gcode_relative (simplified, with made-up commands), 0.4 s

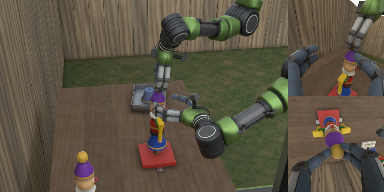R 553 1 322, 17 14 -97, -5 99 13, 18, tips 0 -17 144, 12 17 146, -12 19 147. L 549 121 327, 62 -79 0, -79 -62 0, 75, tips 0 47 145, 12 -46 147, -12 -46 147. Base. Camera 774 1148 991, -12 -84 -52, -99 14 0

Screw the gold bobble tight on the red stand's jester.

T1 G91 G1 X0.4 Y0.1 Z-0.2 A0.0 B0.0 C0.0 S26.0
T1 M100 (thumb) 0.0 -14.4 3.6
T1 M100 (index) 0.0 12.4 2.9
T1 M100 (middle) 0.0 12.7 2.9
T2 G91 G1 X0.4 Y0.1 Z-0.2 A0.0 B0.0 C0.0 S76.4
